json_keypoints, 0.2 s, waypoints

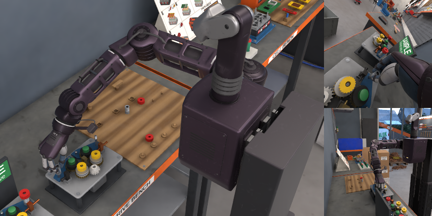R 441 192 998, 0 0 -100, 4 100 0, 6, tips 12 29 105, 20 46 106, 6 48 105, -8 36 48, -18 35 44. Base. Camera -275 717 1990, 42 -61 -67, -81 -59 3
{"arm": {"points": [441.6, 192.1, 1117.6, 440.9, 179.6, 997.6, 441.9, 205.3, 997.7], "thumb": [12.4, 28.6, 104.6], "index": [19.6, 46.1, 105.5], "middle": [5.6, 47.9, 105.1], "ring": [-8.0, 35.9, 48.3], "little": [-17.7, 34.9, 43.9]}, "base": [0.0, 0.0, 0.000]}

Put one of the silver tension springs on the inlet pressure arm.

{"arm": {"points": [441.7, 191.6, 1111.3, 441.2, 182.0, 991.2, 441.9, 202.0, 991.3], "thumb": [11.9, 34.9, 103.2], "index": [19.0, 43.0, 104.2], "middle": [5.1, 42.7, 102.7], "ring": [-8.1, 35.6, 47.8], "little": [-17.5, 34.9, 43.9]}}
